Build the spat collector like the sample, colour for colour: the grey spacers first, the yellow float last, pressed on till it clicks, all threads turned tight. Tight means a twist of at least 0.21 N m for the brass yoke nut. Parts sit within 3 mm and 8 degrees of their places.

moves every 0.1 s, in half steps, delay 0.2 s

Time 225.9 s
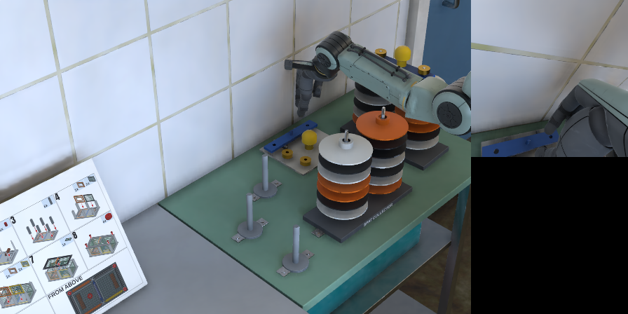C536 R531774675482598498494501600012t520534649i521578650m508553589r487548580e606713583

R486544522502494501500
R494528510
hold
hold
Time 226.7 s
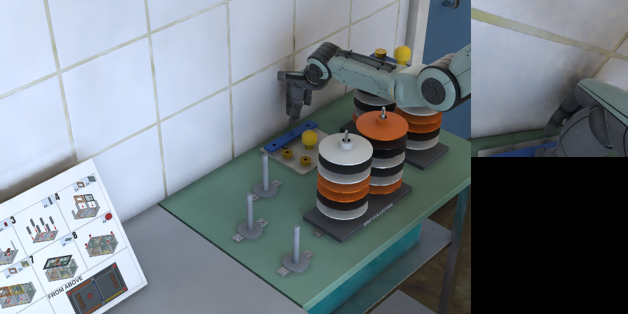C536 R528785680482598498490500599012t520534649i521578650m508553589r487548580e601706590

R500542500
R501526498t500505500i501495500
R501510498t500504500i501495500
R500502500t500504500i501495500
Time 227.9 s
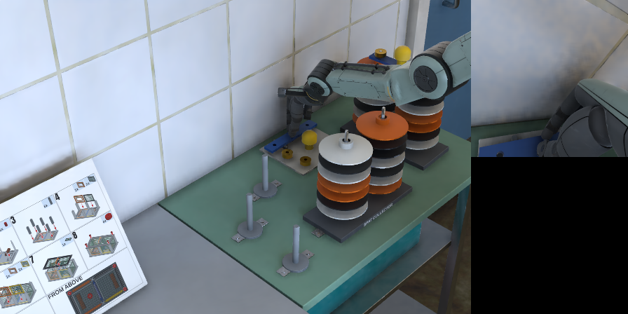C536 R528794680482598498490500600000t519544648i522566650m508553587r487549578e598702594

R505442491m500500496
R512440481m500500496r500500497
R514440478t503512496m500500496r500501497
R515442472
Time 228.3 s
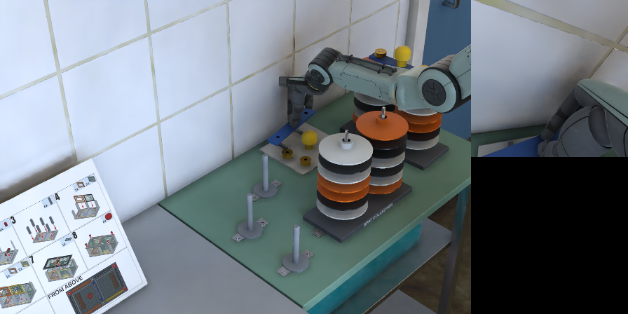C536 R529782678482598498490500600000t519545648i522565650m508553582r487549574e603709587

R517442461m500500496r500501497
R521442452499498497500
R523438444m500500497r500501497
R526434436
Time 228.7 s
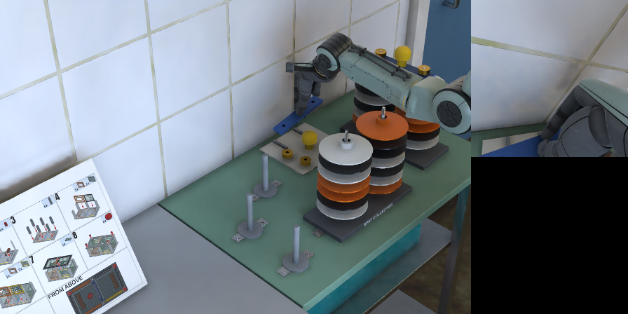C536 R533769670483598499490500599000t519545648i522565650m508553578r487550570e610716579

R528432428
R530430425m500501499r500501499
R533432424
R534436422
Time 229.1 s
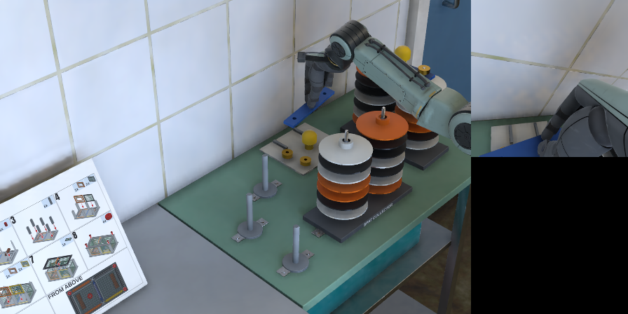C536 R540754655483598499490499599000t519545648i522565650m508553576r487551568e617722568

R540442421
R543446419
R547452416
R550456416
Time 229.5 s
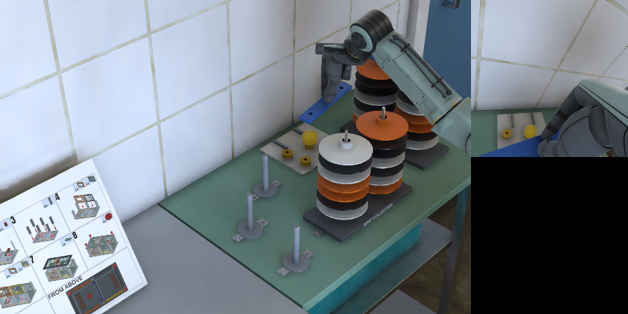C536 R549740637483598499490499599000t519545648i522565650m508554576r487551568e624726559

R553466418
R554474420
R546486434
R532500456
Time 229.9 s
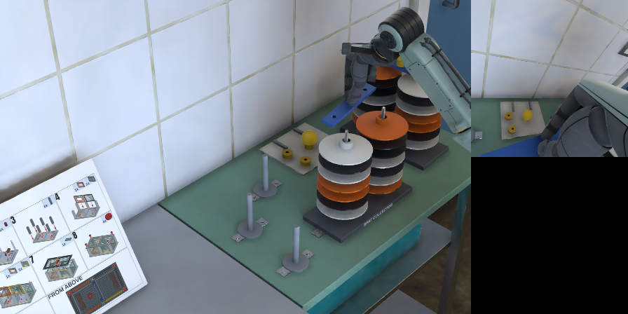C536 R560732618483598499489499599000t519545648i522565650m508554576r487551568e634729550

R516508477498500499500
R505508491
R500506500
R499504502
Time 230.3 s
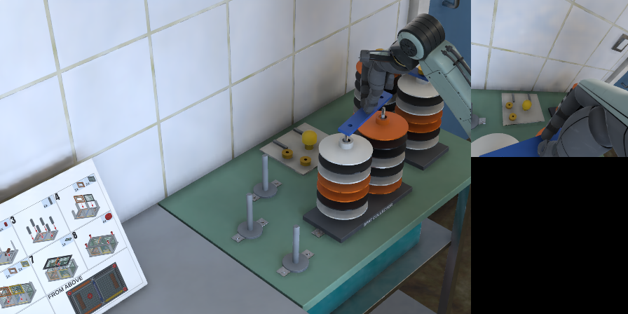C536 R565733612483598499490500599000t519545648i522565650m508554576r487551568e640729545

hold
hold
R500500500
R500500500497504501500
R500500500496506500500
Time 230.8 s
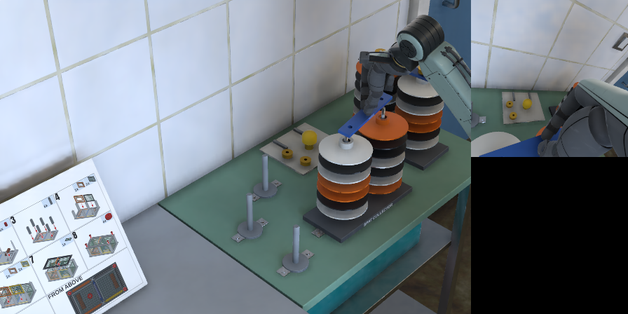C536 R565733612483599498489500599000t519545648i522565650m508554576r487551568e640729545

R500500500496506500500
R500500500496506500500t504512496
R500500500494506499500
R500500500494506499500
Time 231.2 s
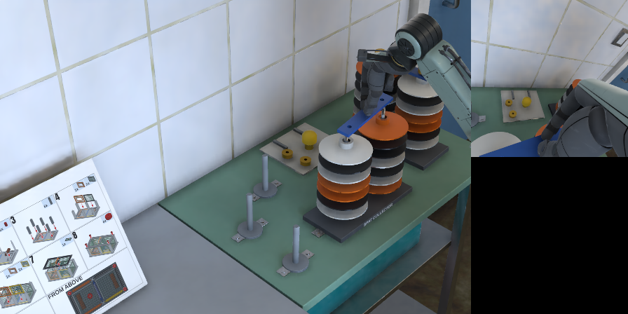C536 R565733612483598496494503600000t519545648i522565650m508554576r487551568e638729547

R499500502496506500500
R500500500496508500500
R500500500496508500500
R500500500497506498500
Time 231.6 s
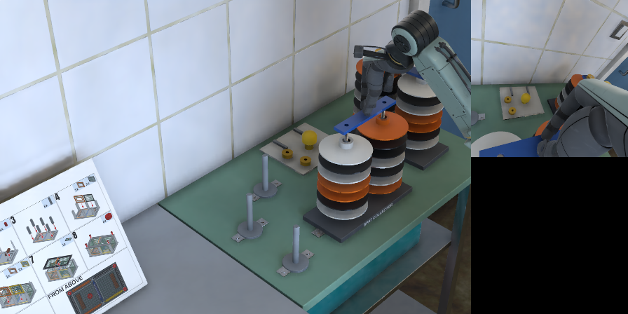C536 R565733612483598493499507600000t520545648i522566650m508554576r487551568e635729548

hold
hold
hold
R500502500499498502500
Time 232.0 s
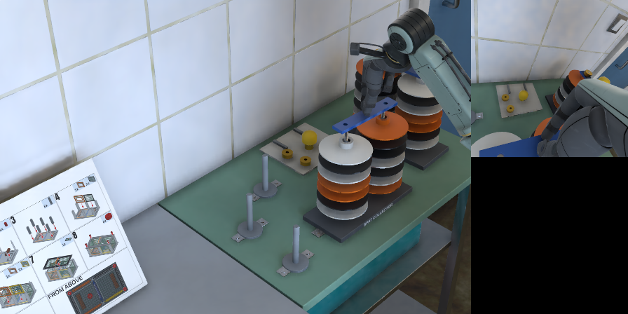C536 R565733612484598491502509600000t520545648i522566650m508554576r487551568e634729549

R500502500499494502500
R500502500500494500500
R501504503500494500500
R499504502500494500500
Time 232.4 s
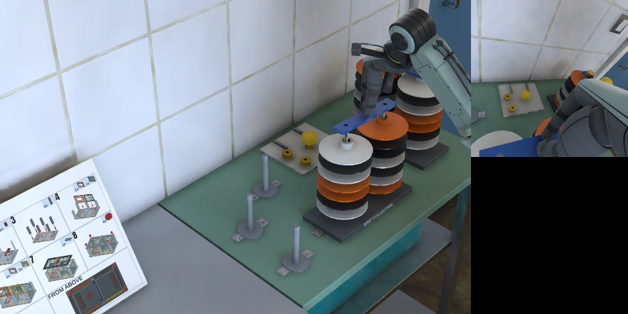C536 R565734612483598491499509600000t520545648i522566650m508554576r487551568e635729549

R500504500500494500500
R500506500
R500508500
R500508500
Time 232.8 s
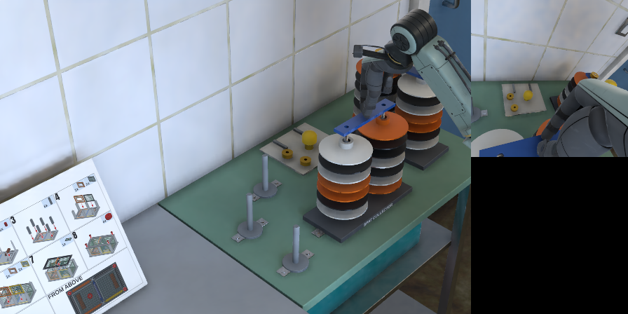C536 R565735612484598490495510599000t520545648i522566650m508554576r487551568e636729548

R500506500
R500504500
hold
hold
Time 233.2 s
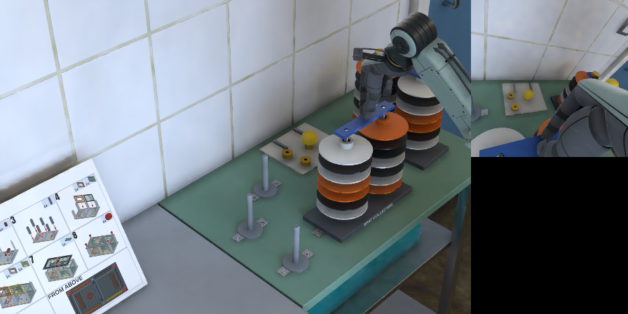C536 R565737612484598490495510599000t520545648i522566650m508554576r487551568e636729548

hold
R503510499
R503520499
R500522500
R500518500
